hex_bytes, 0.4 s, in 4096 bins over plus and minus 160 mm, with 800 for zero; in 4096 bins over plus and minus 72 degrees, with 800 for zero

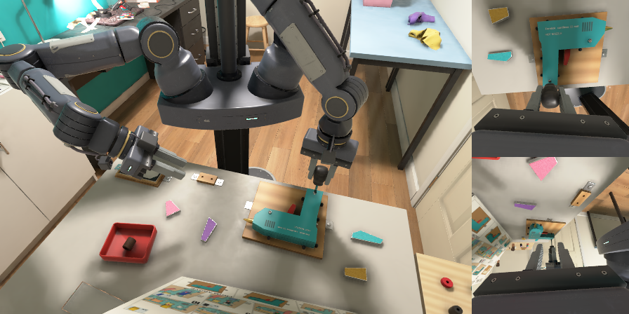R -142 453 430, 78 62 4, -5 0 100, 30. L 196 504 443, -2 100 0, -89 -2 45, 31. Base. Camera 616, -2 70 72, 100 2 0

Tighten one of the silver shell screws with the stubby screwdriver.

800800800800800800BB37F78118027FB7E3D5FFFF800800800
